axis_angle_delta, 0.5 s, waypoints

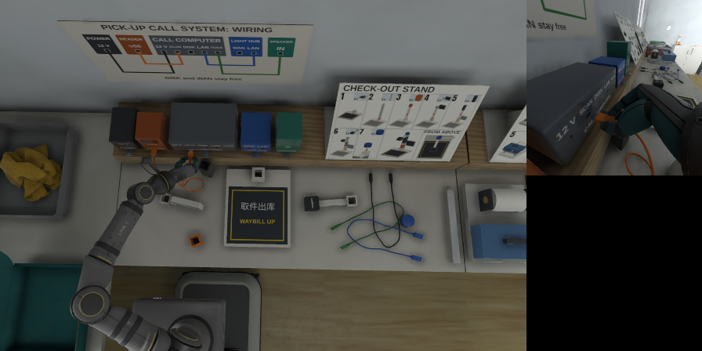R 624 23 140, 70 -3 -72, 0 -100 4, 7, tips 14 25 104, 13 49 105, 6 38 52. Base. Camera 310 -221 1314, 22 0 -98, 2 -100 0

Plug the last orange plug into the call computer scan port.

position: 1.3 0.2 -0.2; rotation: -0.88 -0.46 0.14 3.5; gripper: 0.0; thumb: 0.0 0.8 -0.2; index: 0.1 -0.8 -0.3
base: 0.0 0.0 0.0
